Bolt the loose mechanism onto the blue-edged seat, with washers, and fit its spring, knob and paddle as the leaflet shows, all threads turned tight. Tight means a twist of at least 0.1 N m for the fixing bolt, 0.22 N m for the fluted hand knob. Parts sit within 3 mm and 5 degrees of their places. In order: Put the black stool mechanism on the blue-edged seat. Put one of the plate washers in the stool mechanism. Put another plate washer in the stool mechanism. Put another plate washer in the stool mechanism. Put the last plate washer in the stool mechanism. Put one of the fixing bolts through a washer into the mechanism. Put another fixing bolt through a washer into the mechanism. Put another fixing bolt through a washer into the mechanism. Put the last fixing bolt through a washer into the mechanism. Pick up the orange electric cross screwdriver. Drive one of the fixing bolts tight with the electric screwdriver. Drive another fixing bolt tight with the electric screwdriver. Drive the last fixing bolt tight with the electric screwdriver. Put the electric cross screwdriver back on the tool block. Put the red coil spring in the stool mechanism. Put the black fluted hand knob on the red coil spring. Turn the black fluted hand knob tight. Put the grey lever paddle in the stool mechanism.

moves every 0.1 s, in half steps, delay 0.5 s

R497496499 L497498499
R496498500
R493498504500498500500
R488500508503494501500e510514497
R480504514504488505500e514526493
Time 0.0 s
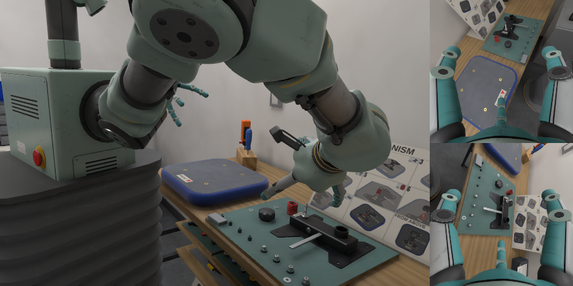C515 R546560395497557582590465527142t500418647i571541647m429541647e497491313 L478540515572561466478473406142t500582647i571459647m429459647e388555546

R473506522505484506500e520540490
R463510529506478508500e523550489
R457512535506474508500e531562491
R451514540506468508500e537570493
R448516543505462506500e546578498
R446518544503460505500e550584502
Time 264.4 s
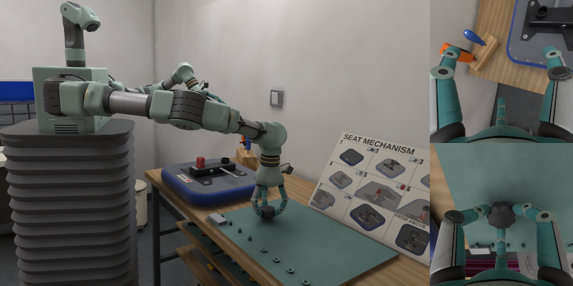C515 R545613473502600500508500400046t500469646i527515646m473515647e482533444 L496560611554581477463499407142t500582647i571459647m429459647e410546654

R410432607503466479500e494442505
R405436607503464483500e497444521
R404442608499466489500
R402446608497468495500
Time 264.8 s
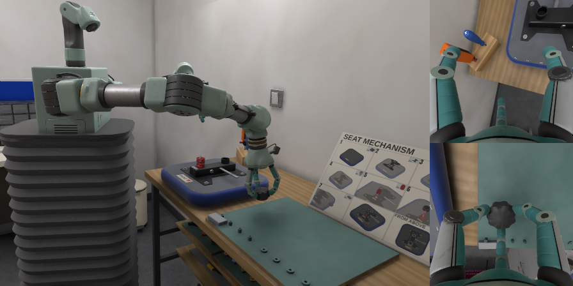C515 R540601484516599502520498402046t500469646i526515646m473515647e481523438 L496559611554581477463499407142t500582647i571459647m429459647e410546655

R400452609494472501500
R396456607492476506500
R393462604491480513500
R389466601491482518500
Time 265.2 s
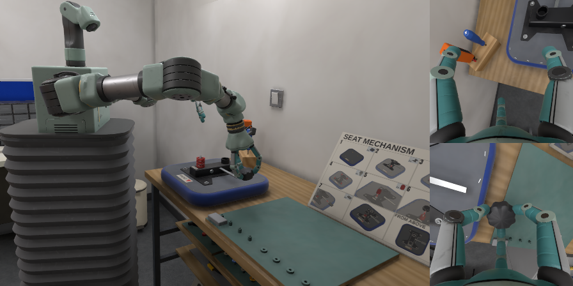C515 R528591501526596507537496407046t500469646i526515646m473515647e479513437 L496559611554581477463499407142t500582647i571459647m429459647e410546654

R390472599491484522500
R395476594490484525500
R410486580490486529500
R426494563490486534500
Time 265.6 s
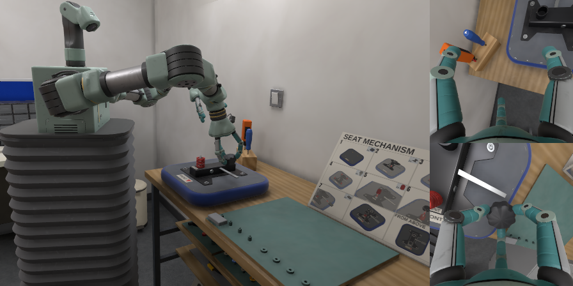C515 R513584518526596508550493414046t500469646i526515646m473515647e480506447 L496560611554581477463499407142t500582647i571459647m429459647e410546654

R452500539492490529500
R472500520
hold
hold
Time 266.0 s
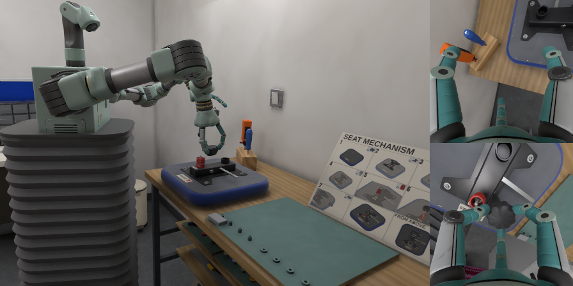C515 R496580533514599504558495419046t500469646i526515646m473515647e480501462 L496560611554581477463499407142t500582647i571459647m429459647e410546654

L496496497
hold
hold
hold
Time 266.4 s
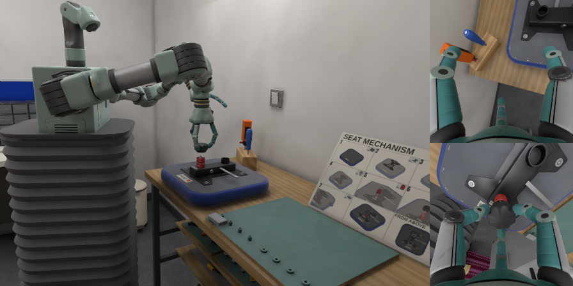C515 R489580540500600500563500422046t500469646i526515646m473515647e480502472 L496560612554581477463499407142t500582647i571459647m429459647e410546654

R501498497
hold
hold
R498498496
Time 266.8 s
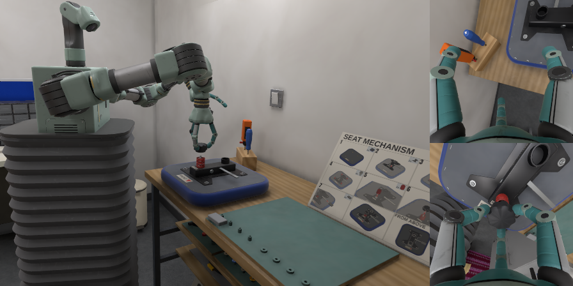C515 R488580540500600500563500422046t500469646i526515646m473515647e480502472 L496560611554581477463499407142t500582647i571459647m429459647e410546654

hold
hold
R498508496
R498516496
R498522496
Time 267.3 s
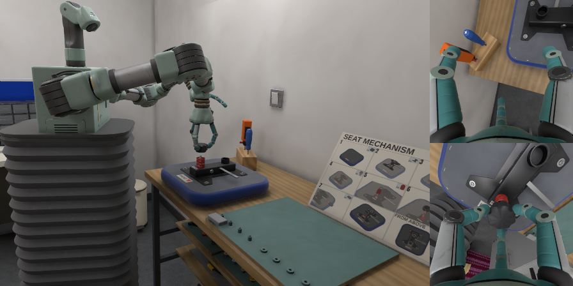C515 R489580540500600500563500422046t500469646i526515646m473515647e480503472 L496560612554581477463499407142t500582647i571459647m429459647e410546654

R499520498
R497518499
R497514499
R496510497
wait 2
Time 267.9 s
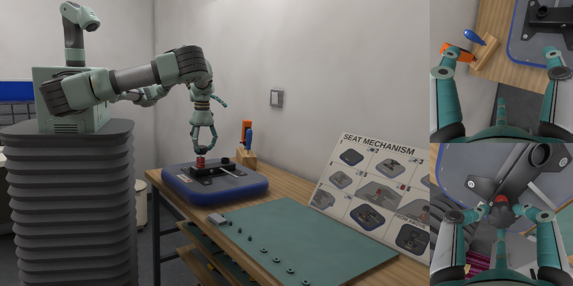C515 R489583540499600500563500422046t500469646i526515646m473515647e481504472 L496560612554581477463499407142t500582647i571459647m429459647e410546654

hold
R499502498500544500500m516493494
R498502496500588500500
R500502496500628500500
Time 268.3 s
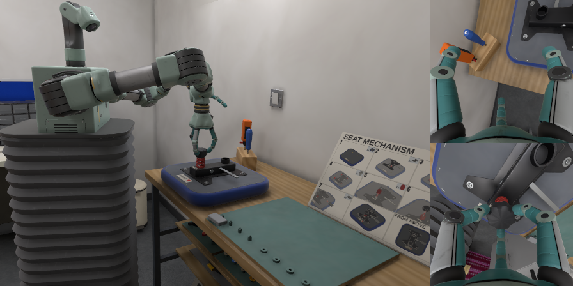C515 R488585540500600500563500422046t500468646i526515646m472515647e481506473 L496559611554581477463499407142t500582647i571459647m429459647e410546654

R500502496500646500500
R500500496500652500500
R498500496500654500500
R497502495500654500500
R497502495500654500500
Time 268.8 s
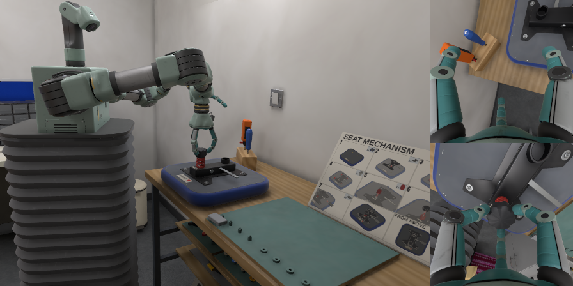C515 R488585540500600500550500414046t500469646i526515646m473515647e481506473 L496560612554581477463499407142t500582647i571459647m429459647e410546654

R497502495500656500500
R497500495500656500500
R496500495500656500500
R496502495500654500500
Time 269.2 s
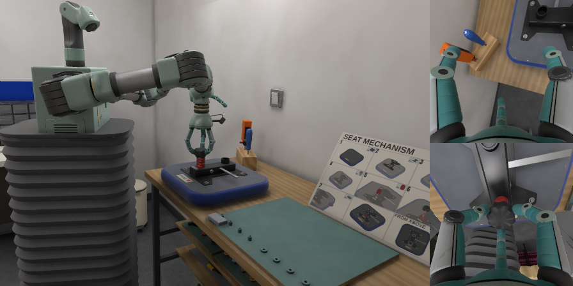C515 R488585540500600500477500403046t500469646i526515646m473515647e482508472 L496560612554581477463499407142t500582647i571459647m429459647e410546654

R496502495500654500500
R496502497500654500500
R496502497500654500500
R495500498500654500500
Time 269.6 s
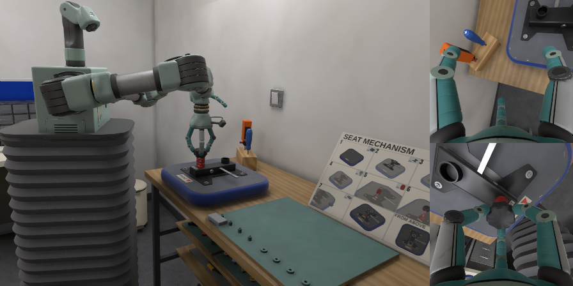C515 R488585540500600500414500449046t500468646i526515646m473515646e482510471 L496560612554581477463499407142t500582647i571459647m429459647e410546654

R495500498500654500500
R495500498500656500500
R496502497500656500500
R496500500500648500500
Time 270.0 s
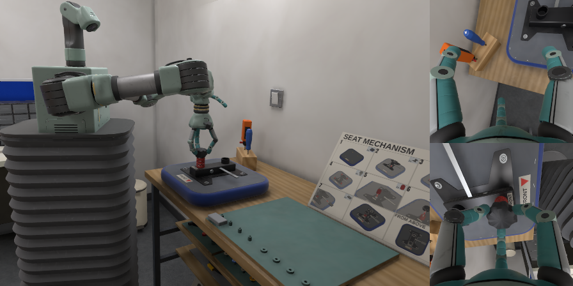C515 R488586540500600500404500527046t500468646i526515646m473515646e483514470 L496560612554581477463499407142t500582647i571459647m429459647e410546654

R496496500500610500500
R496490500500566500500
hold
hold
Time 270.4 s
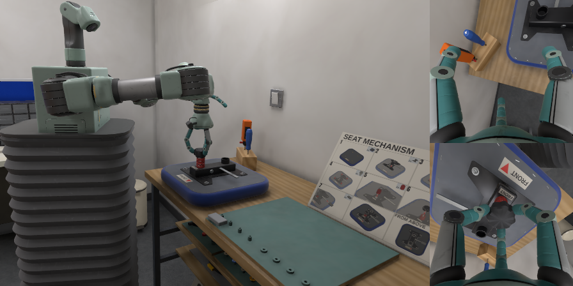C515 R488586540500600500452500588046t500468646i526514646m473515646e484518470 L496560611554581477463499407142t500582647i571459647m429459647e410546654

R495490498i487494496m515492495
hold
hold
Rt500509497i490495497m512494496
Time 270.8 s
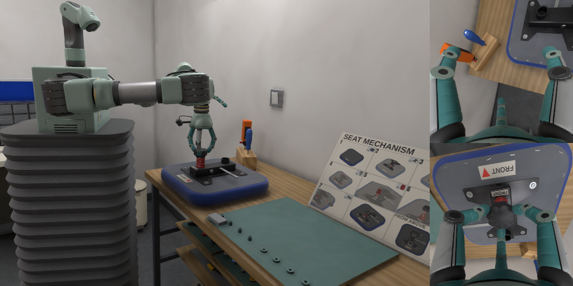C515 R488585540500600500514500599046t500468646i526514646m473515646e484521470 L496560611554581477463499407142t500582647i571459647m429459647e410546654

Rt500503499i497498499m504498499
Rt500499500i501500500m500501500
Rt500498500i502501500m498501500
Rt500497500i503502500m498502500
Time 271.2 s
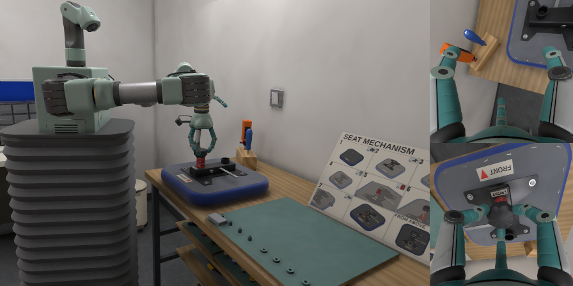C515 R488585540500600500519500598046t500468646i526515646m472515647e484521470 L496560612554581477463499407142t500582647i571459647m429459647e410546654

Rt500496500i504502500m497502500
R499498498m498502499
Rt500499500
R499498498500494500500i501501500
R498498496500456500500i501501500
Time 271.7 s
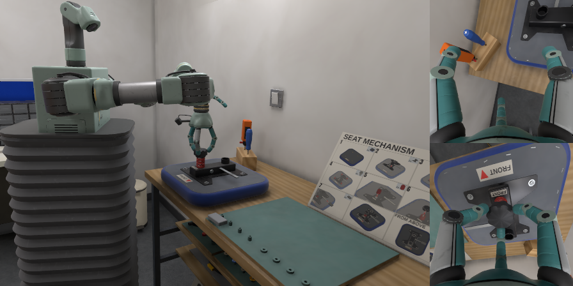C515 R488585540500600500519500598051t500466647i528515646m470516647e484521470 L496560612554581477463499407142t500582647i571459647m429459647e410546655

R498498496500414500500
R498498496500378500500t500499500
R496498497500360500500i501501500
R498498496500354500500
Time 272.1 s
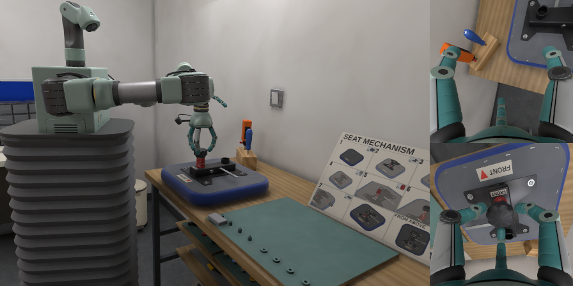C515 R488584540500600500519500598057t500463647i531517646m468518647e484521470 L496560612554581477463499407142t500582647i571459647m429459647e410546654

R498498496500352500500
R499498498500352500500
R499498498500350500500
R497500499500350500500
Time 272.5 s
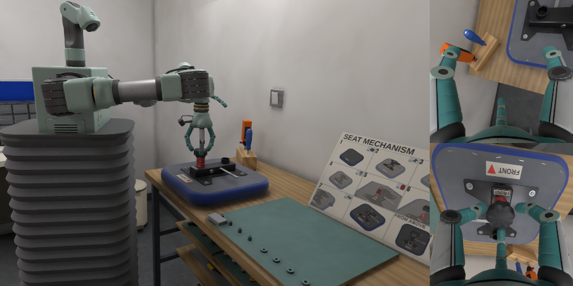C515 R488585540500600500477500597058t500463647i532518646m467518646e484519470 L496560612554581477463499407142t500582647i571459647m429459647e410546654

R498498496500350500500
R498498496500352500500
R498498496500352500500
R498498496500350500500
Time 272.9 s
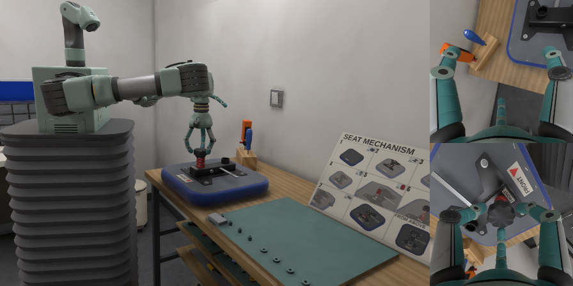C515 R488585540500600499415500553059t500462647i532519646m467518646e483515471 L496560612554581477463499407142t500582647i571459647m429459647e410546654

R498500496500350500500
R498500496500350500500
R498498496501350502500
R498498496501350502500
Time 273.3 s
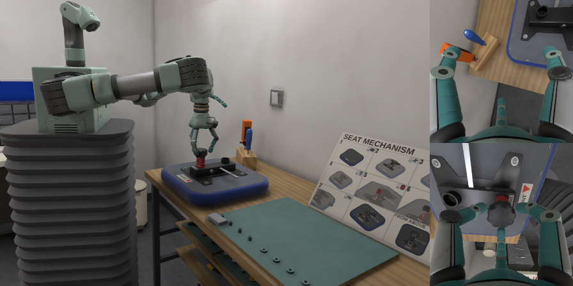C515 R488585540500600499402500478059t500462647i532519646m467518646e482511471 L496560612554581477463499407142t500582647i571459647m429459647e410546654

R498498496501352502500
R499498498502352499500
R499498498502352499500
R496498497500350500500
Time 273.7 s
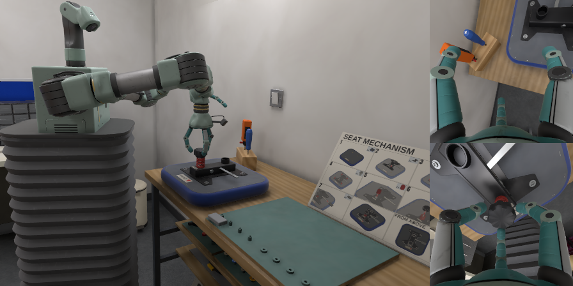C515 R488585540500600500447500415059t500462647i532519646m467518646e482509472 L496560612554581477463499407142t500582647i571459647m429459647e410546654

R496498497500350500500
R496498497500350500500
R498498496500358500500
R499498498500394500500
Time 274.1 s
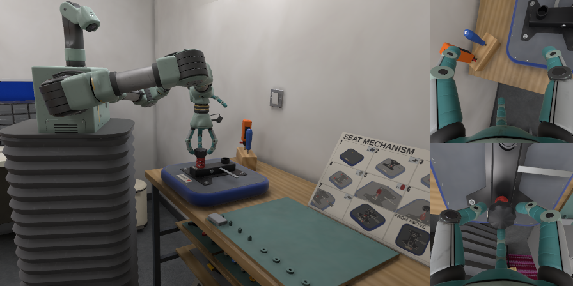C515 R488585540500600500522500402059t500462647i532519646m467518646e481507472 L496560612554581477463499407142t500582647i571459647m429459647e410546654

R499498498500436500500
hold
Rt500505500i497498500m504498500
Ri496498500
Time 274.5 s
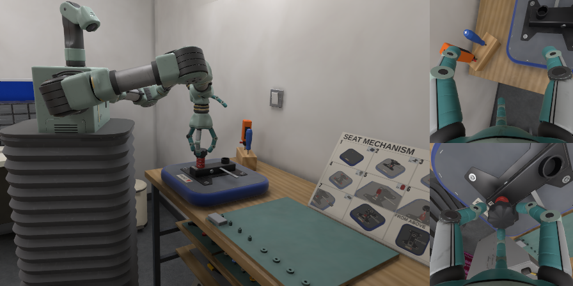C515 R488585540500600500585500447059t500462647i532519646m467518646e481505473 L496560612554581477463499407142t500582647i571459647m429459647e410546654

Rt500505500m504498500
Rt500505500i496498500m504498500
Rt500503500i497498500m504498500
Rt500500499i497498501m500501500
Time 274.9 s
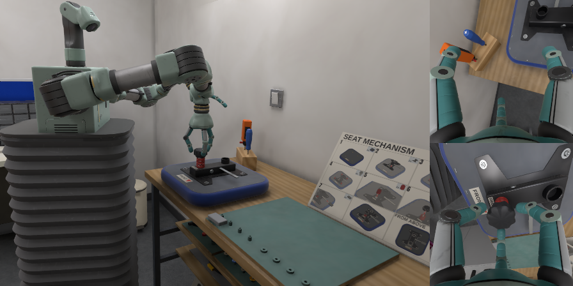C515 R488586540500600500598500481059t500462647i532519646m467518646e481504473 L496560612554581477463499407142t500582647i571459647m429459647e410546654

Rt500502499i500499500m501499499
Rt500507498i495497498m507496498
Rt500511497i490494496m512493496
Rt500513496i487493495m515491495
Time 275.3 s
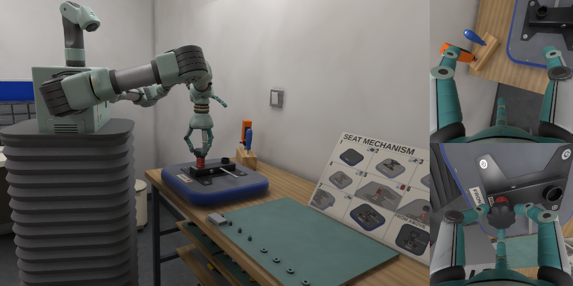C515 R488586540500600500598500481050t500468647i528516646m471517647e481504473 L496560612554581477463499407142t500582647i571459647m429459647e410546654

R498498496502508499500
R498498496502544499500i487493495
R499498498500588500500
R499498498500624500500
R499498498500642500500
R499496498500650500500
R498496496500652500500
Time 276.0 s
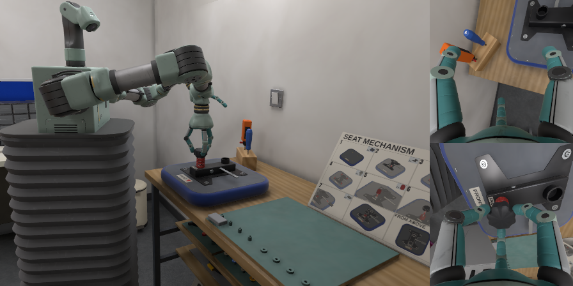C515 R488586540500600500598500481046t500469646i527515646m473516646e481504473 L496560612554581477463499407142t500582647i571459647m429459647e410546654

R498498496500652500500
R498498496499652498500
R498498496499652498500
R498498496499654498500
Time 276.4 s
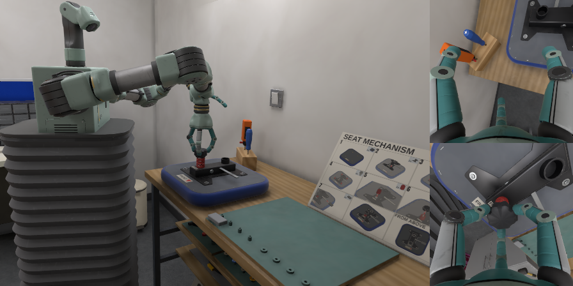C515 R488586540500600500575500434046t500469646i527515646m473516646e481505473 L496560612554581477463499407142t500582647i571459647m429459647e410546654

R498498496500654500500
R498498496500654500500e505524497
R498498496500652500500
R496498497500652500500
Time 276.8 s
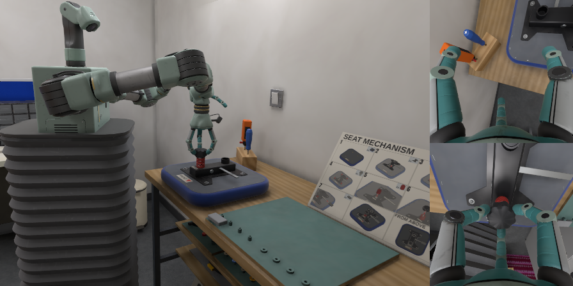C515 R488586540500600500506500400046t500469646i527515646m473516646e481507472 L496560612554581477463499407142t500582647i571459647m429459647e410546654

R496496497500652500500
R496498497500652500500
R496496497500654500500
R496498497500654500500
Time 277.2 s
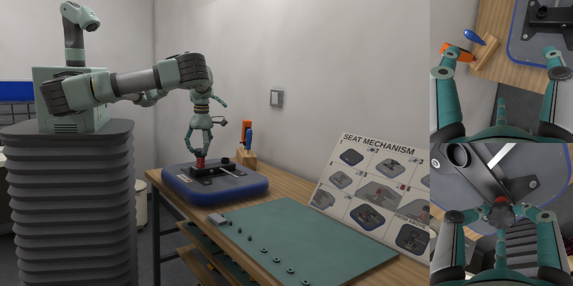C515 R488586540500600500432500426046t500469646i527515646m473516646e482509472 L496560612554581477463499407142t500582647i571459647m429459647e410546654

R496498497500654500500
R496498497500652500500
R496498497500652500500
R496498497500652500500
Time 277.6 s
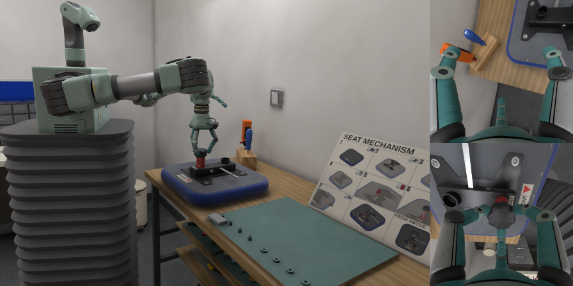C515 R488586540500600500400500497046t500469646i527515646m473516646e483512471 L496560612554581477463499407142t500582647i571459647m429459647e410546654

R497498499500652500500
R497498499500646500500e504538503
R497496499500608500500
R497498499500564500500
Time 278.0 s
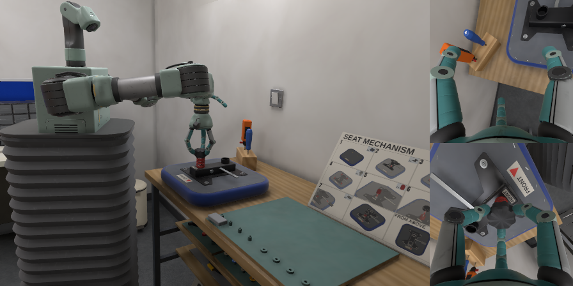C515 R488586540500600500429500570046t500469646i527515646m473516646e483516470 L496560612554581477463499407142t500582647i571459647m429459647e410546654

R499496498500528500500
hold
hold
hold
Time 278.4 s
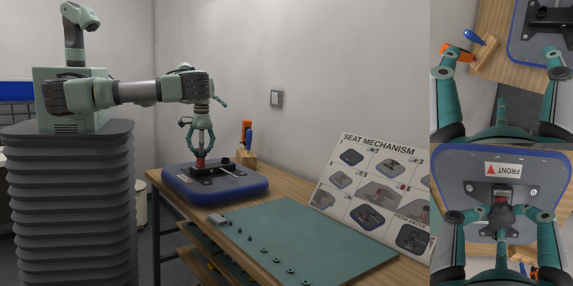C515 R488586540500600500500500600046t500469646i527515646m473516646e484520470 L496560611554581477463499407142t500582647i571459647m429459647e410546654

Rt500509498i490495497m510494497
Rt500503499i496498499m503498499
Rt500499500i501500500m499500500
Rt500498500i502501500m498501500
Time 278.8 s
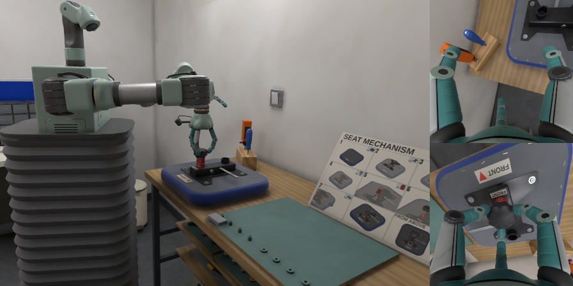C515 R488586540500600500528501596046t500469646i527515646m473515646e484523470 L496560611554581477463499407142t500582647i571459647m429459647e410546654

R496498497t500497500i503502500m497502500
Rt500497500i503502500m497502500
Rt500497500
hold
Ri501501500m499501500
Rt500499500i501501500
R499498498500494500500
R499498498500458500500i501501500
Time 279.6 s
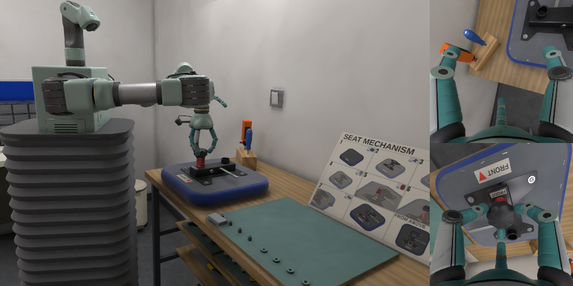C515 R488586540500600500528500596053t500465647i530517646m470517647e484523470 L496560612554581477463499407142t500582647i571459647m429459647e410546654

R499498498500414500500
R498496496500378500500
R496496497500360500500
R496496497500354500500
R496498497500352500500
R498498496500352500500
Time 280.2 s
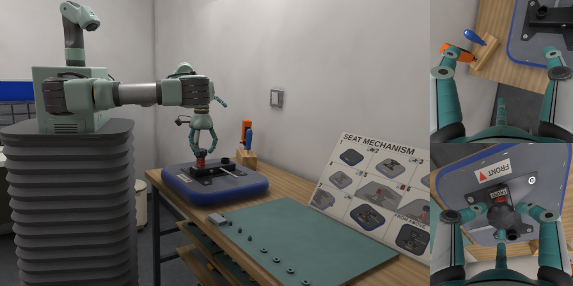C515 R488586540500600500524500597058t500463647i532518646m468518647e484522470 L496560612554581477463499407142t500582647i571459647m429459647e410546654

R496498497500352500500
R499496498500352500500
R497496499500352500500
R498496496500352500500
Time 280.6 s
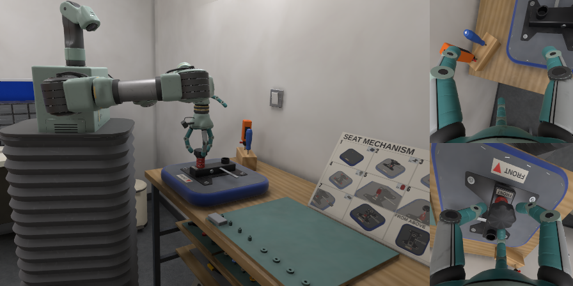C515 R488586540500600500459500591058t500463647i532519646m468518647e484518470 L496560612554581477463499407142t500582647i571459647m429459647e410546654

R498498496500352500500
R498498496500352500500
R499498498500350500500
R497498499500350500500
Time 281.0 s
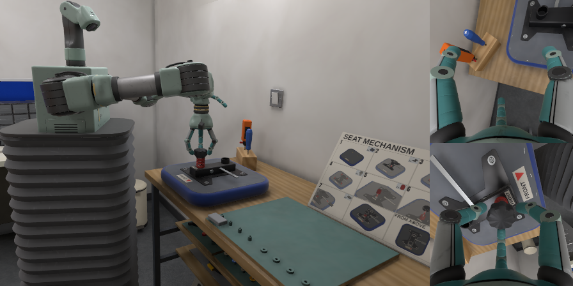C515 R488586540500600500407500536059t500463647i532519646m468518647e483514471 L496560612554581477463499407142t500582647i571459647m429459647e410546654

R496498497500350500500
R496496497500352500500
R498496496500352500500
R498496496501352502500
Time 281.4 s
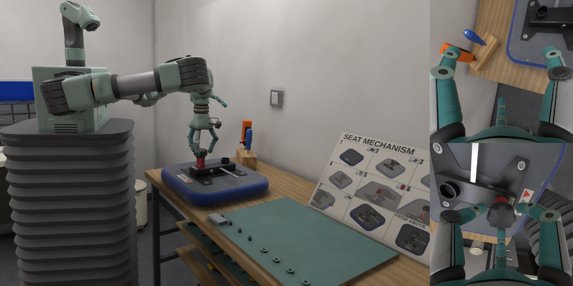C515 R488586540500600500408500460059t500463647i532519646m468518647e482511471 L496560612554581477463499407142t500582647i571459647m429459647e410546654

R498498496500352500500
R498498496500352500500
R499498498500352500500
R499498498500350500500
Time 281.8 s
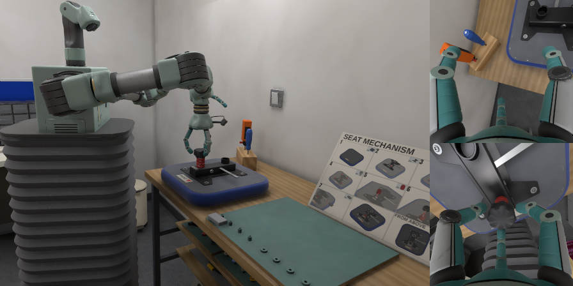C515 R488586540500600500464500407059t500463647i532519646m468518647e482508472 L496560612554581477463499407142t500582647i571459647m429459647e410546654

R497498499500358500500
R496496497500394500500
hold
R498496496500472500500
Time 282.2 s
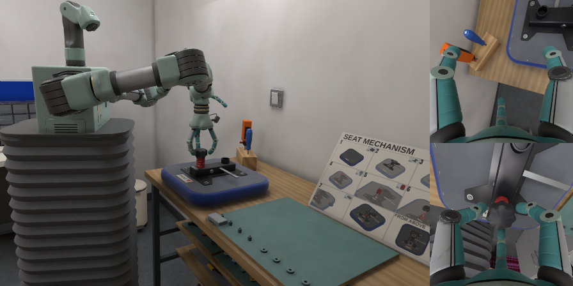C515 R488586540500600500539500408059t500463647i532519646m468518647e481506472 L496560612554581477463499407142t500582647i571459647m429459647e410546654

Rt500505500i497498500m504498500
Ri496498500
Rt500505500i496498500m504498500
Rt500505500i496498500m504498500
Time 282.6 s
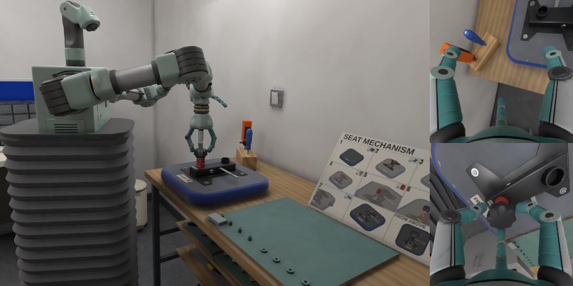C515 R488586540500600500591500459059t500463647i532519646m468518647e481504473 L496560612554581477463499407142t500582647i571459647m429459647e410546654

Rt500501500i496498500m504497500
Ri496498500m500499500
Rt500504499i498499499m503498499
Rt500509497i493496497m508495497
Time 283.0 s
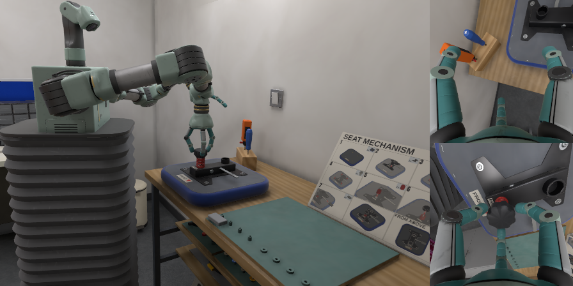C515 R488586540500600500595500470053t500466647i530518646m470517647e481504473 L496560612554581477463499407142t500582647i571459647m429459647e410546654

Rt500513496i488493496m514493495
Rt500513495i487492495m515492494
R499498498500508500500t500513496
R499498498500544500500t500512496m514492495
R499498498500586500500
R499498498500622500500
R499498498502640499500
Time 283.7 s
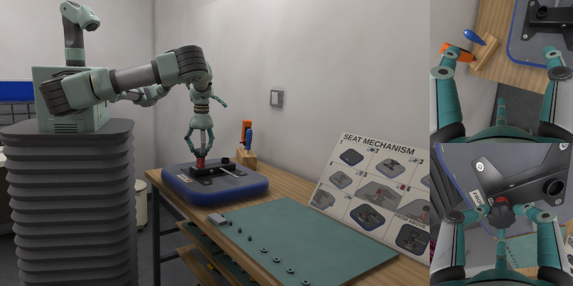C515 R488586540500600500595500470047t500468647i527516646m473516646e481504473 L496560612554581477463499407142t500582647i571459647m429459647e410546654

R499498498502646499500
R498498496500648500500
R498498496500648500500
R498498496500650500500
